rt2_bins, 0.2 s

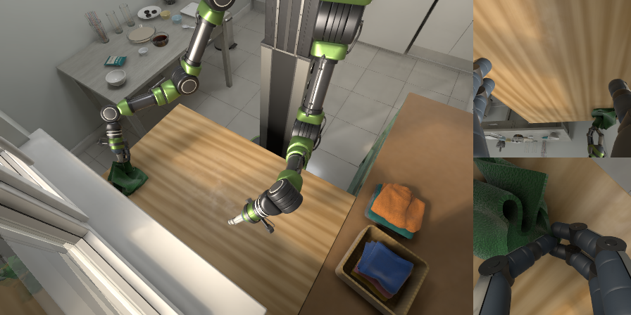R 655 -430 873, 15 -1 -99, -74 -66 -10, 0, tips 0 -4 141, 12 7 145, -12 2 144. L 583 219 988, -14 -38 -91, 94 -35 0, 126, tips 0 72 146, 12 -71 147, -12 -71 147. Base. Camera 820 407 1833, -40 -35 -85, -57 82 -7

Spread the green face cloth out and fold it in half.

0 128 128 139 128 128 128 255 128 128 128 128 128 128 128 128 128 128 128 139 128 128 128 1 128 128 128 128 128 128 128 128 128 128 128 128
